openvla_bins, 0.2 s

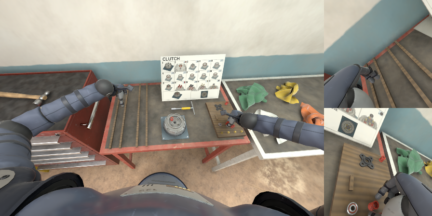R 408 87 715, 0 58 81, 43 -73 52, 15, tips 15 26 125, 15 68 126, 7 43 74, -10 40 66, -21 39 60. L -234 -57 712, 0 58 81, 6 81 -58, 84, tips 15 3 125, 24 -97 126, 6 -97 125, -10 -40 66, -22 -39 60. Base. Camera 1475, 0 -58 -82

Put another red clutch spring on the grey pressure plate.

128 128 128 128 128 128 15 128 133 128 129 123 128 128 128 128 128 128 128 128 128 128 128 128 128 128 128 128 223 128 128 128 128 128 128 128 128 128 128 128 128 128 128 128 128 128 128
